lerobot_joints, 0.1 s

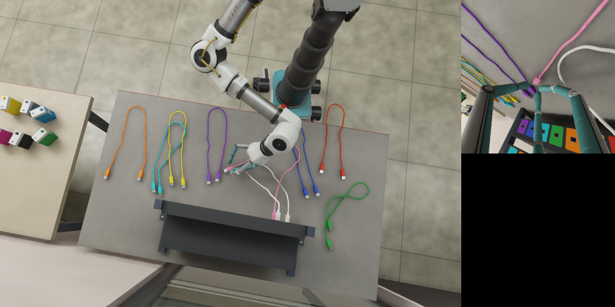R joints 32 39 -65 102 14 -103 27, 536 -331 44, 23 -54 -81, 90 44 -3, 18, tips 0 -29 200, 8 4 199, -7 4 199. Torso joints 543. Base. Camera 713 -332 1218, -20 -1 -98, -3 100 0
{"j1.pos": 31.9, "j2.pos": 38.6, "j3.pos": -64.6, "j4.pos": 102.1, "j5.pos": 14.3, "j6.pos": -102.9, "j7.pos": 27.3, "grip.pos": 10, "thumb_x.pos": 0.0, "thumb_y.pos": -29.0, "thumb_z.pos": 199.7, "index_x.pos": 8.0, "index_y.pos": 4.2, "index_z.pos": 199.3, "middle_x.pos": -7.4, "middle_y.pos": 4.1, "middle_z.pos": 199.0, "t1.pos": 542.7, "forward.pos": 0.0, "left.pos": 0.0, "turn_left.pos": 0.0}

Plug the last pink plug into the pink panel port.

{"j1.pos": 31.7, "j2.pos": 38.6, "j3.pos": -64.5, "j4.pos": 101.6, "j5.pos": 14.3, "j6.pos": -102.6, "j7.pos": 27.6, "grip.pos": 10, "thumb_x.pos": 0.0, "thumb_y.pos": -29.8, "thumb_z.pos": 199.6, "index_x.pos": 7.8, "index_y.pos": 4.2, "index_z.pos": 199.2, "middle_x.pos": -7.2, "middle_y.pos": 3.8, "middle_z.pos": 198.9, "t1.pos": 542.7, "forward.pos": 0.2, "left.pos": 0.0, "turn_left.pos": 0.0}
